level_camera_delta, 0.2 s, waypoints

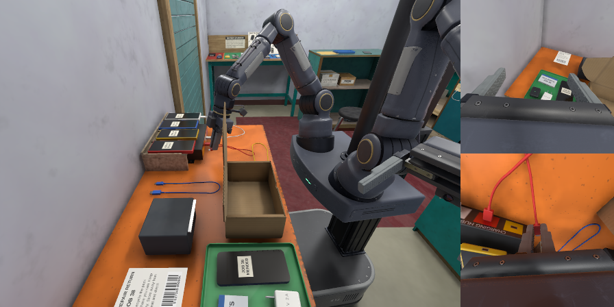R -67 421 691, -25 96 -15, 50 -1 -86, 11. L 223 210 180, -86 33 -38, -38 6 92, 110. Base. Camera 487, -1 55 83, 100 1 0

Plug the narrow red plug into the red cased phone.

R498447497501524500489 L500500500 B500500500
